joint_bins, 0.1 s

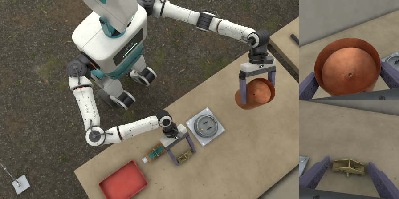R joints 87 35 -89 94 -143 78 80, 681 -208 871, 75 -21 -62, -26 -97 0, 96. L joints 85 24 -36 58 -114 78 -14, 742 183 1049, 64 -45 -62, -58 -82 0, 115. Torso joints 221. Base. Camera 522 -301 1927, -15 19 -97, 76 65 0

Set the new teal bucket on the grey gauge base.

129 128 128 129 129 129 128 192 128 128 128 128 128 128 128 203 128 128 128 128
